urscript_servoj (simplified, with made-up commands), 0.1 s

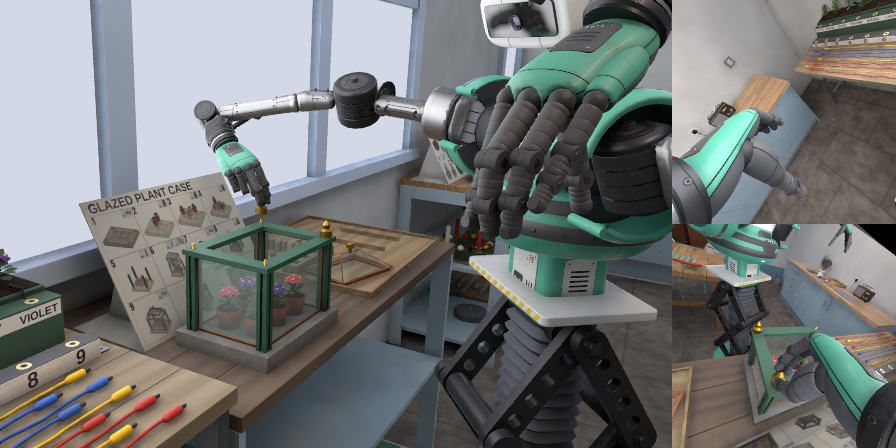R joints 103 47 -128 41 152 -114 -105, 436 -400 247, -37 5 -93, -23 96 14, 8, tips 14 34 124, 23 56 125, 6 57 125, -10 43 56, -22 41 51. L joints 67 122 -35 120 99 -80 32, 299 484 450, 0 1 -100, -91 -42 0, 96, tips 15 12 123, 21 -106 124, 4 -106 125, -13 -107 122, -28 -104 102. Torso joints 370. Base. Camera 528 887 550, -19 -95 -26, -98 18 5
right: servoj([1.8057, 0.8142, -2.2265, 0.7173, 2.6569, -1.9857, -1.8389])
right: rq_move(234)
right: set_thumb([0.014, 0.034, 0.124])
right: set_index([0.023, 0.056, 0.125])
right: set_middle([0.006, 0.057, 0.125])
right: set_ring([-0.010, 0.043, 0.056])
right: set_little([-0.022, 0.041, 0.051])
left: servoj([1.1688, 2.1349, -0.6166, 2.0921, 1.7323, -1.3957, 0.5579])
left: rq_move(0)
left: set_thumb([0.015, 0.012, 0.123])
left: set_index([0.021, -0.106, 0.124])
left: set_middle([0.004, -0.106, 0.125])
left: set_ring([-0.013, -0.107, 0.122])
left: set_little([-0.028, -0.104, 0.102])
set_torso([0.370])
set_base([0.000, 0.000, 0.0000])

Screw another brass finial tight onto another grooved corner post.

right: servoj([1.7936, 0.8143, -2.2226, 0.7168, 2.6537, -1.9768, -1.8452])
right: rq_move(255)
right: set_thumb([0.016, 0.041, 0.122])
right: set_index([0.022, 0.051, 0.123])
right: set_middle([0.006, 0.055, 0.124])
right: set_ring([-0.010, 0.042, 0.056])
right: set_little([-0.021, 0.041, 0.051])
